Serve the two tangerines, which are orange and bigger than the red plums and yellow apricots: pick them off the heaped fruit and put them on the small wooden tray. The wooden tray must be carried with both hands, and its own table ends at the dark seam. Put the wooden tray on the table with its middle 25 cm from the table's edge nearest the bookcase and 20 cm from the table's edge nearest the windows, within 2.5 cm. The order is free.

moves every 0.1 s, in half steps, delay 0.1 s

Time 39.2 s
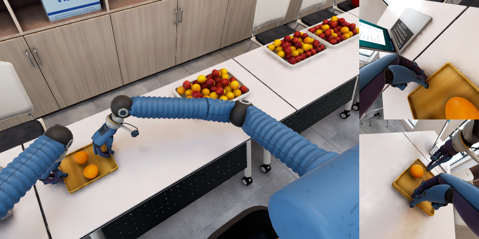C550 R435725390500600500417500445002t514531644i523548642m506548642r491536557e572692420 L394725363515598510582482554001t514470644i523454642m506454641r491465559e390636252

R503498499
hold
hold
L503496499
hold
hold
L503496499
L503494499
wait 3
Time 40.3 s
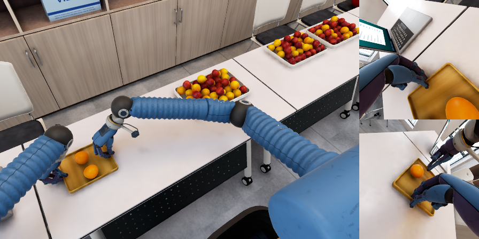C550 R435726390500600500416500445002t514531644i523548642m506548642r491536557e573693420 L394725363515598510582482554001t514470644i523454642m506454641r491464558e390637252

Rt503521498m500491495 L503496499t501480498i498510495m500508496r500499499
Rt501509500i499495498m500496498 L503500499t500491500i499505498m500504498r500500499
Rt500499500i500501500m499500500 L503504499t500501500i499500500m499500500r500501500
Rm499501500 Li499499500m499499500r500501501
Ri500501500 Li500499500r500500501
Rt500499500i500501500m500501500 Lt500499500i500499500m500499500
Ri500502500m500502500 Lt500501501i500498500m500498500
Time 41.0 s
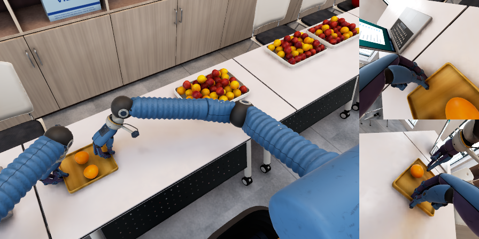C550 R435726390500600500416500445005t514529644i523549642m506549642r491536557e572693420 L394726363515598510582482554006t514473644i523452642m505452642r491465559e390637252

Rt500494501i500507500m500507500r500499502 Lt500505501i500493500m501493500r500501502
Rt500490500i501513499m501511499r500498506 Lt501510500i500485499m501486500r500502506
Rt500488500i501518499m501512500r500498506 Lt501514499i501485500m501485500r500502507
Rt500489499i500517499m500511500r500498507 Lt501516498i501488500m500488500r500501507
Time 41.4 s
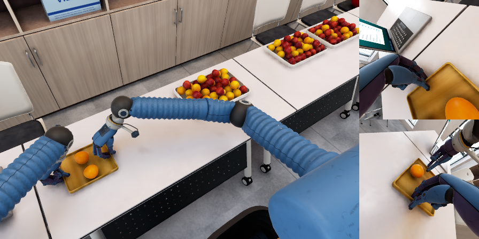C550 R435726390500600500416500445018t514523645i524556642m506556642r491535560e572693420 L394726363515598510582482554018t514478645i523445642m506445642r491466561e390637252

Rt500490499i499511500m500511500r500498506 Lt500507499r500502505
Rt500490499i500507501m500511500r500498506 Lt500499500r500501504
Rt500488499i500507501m500511500 Lt500495500i500497500r500501502
Ri500506501m500508500 L502498501r500500501
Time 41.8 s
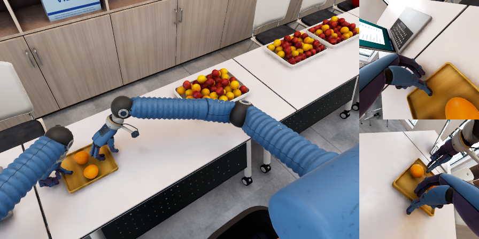C550 R435726390500600500416500445046t514511644i523573641m506571642r491532569e572693420 L394726363515598510582482554041t515489644i524434642m506433642r491468569e390637252

Rt500496499 Lt500497500
Li500498501
hold
Ri500501500
Rt500499500 Li501498501
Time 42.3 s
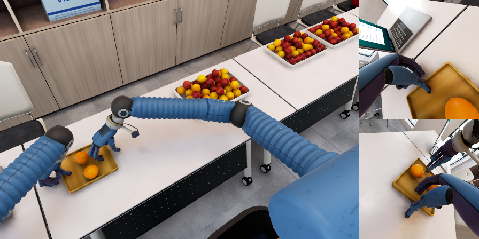C550 R435726390500600500416500445059t515504643i523579642m506579642r491531570e572693420 L394726363514598510582482554036t515484644i523433642m506433642r491468570e390637252

L503496499
R503490499 L503490499
R503478499i501501500 L503480499
R503464499 L503464499i500501500
R503452499 L503450499
R504434497i499499500 L504434497e502478496
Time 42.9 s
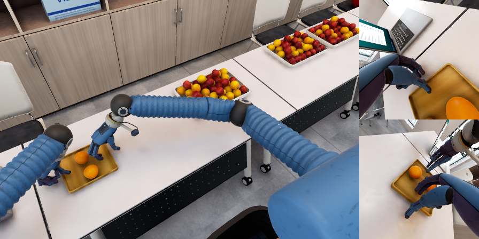C550 R435722390500600500416500445061t514503643i524579642m506579642r491531570e572691421 L394723363515598510582482554036t515484644i524432643m506433642r491468570e390636251

R505418496e487480500 L505420496e504472493
R509408487e485456508 L510408490e503470486
R517410477 L517408477e503474481
R520410475 L521412473e503476474
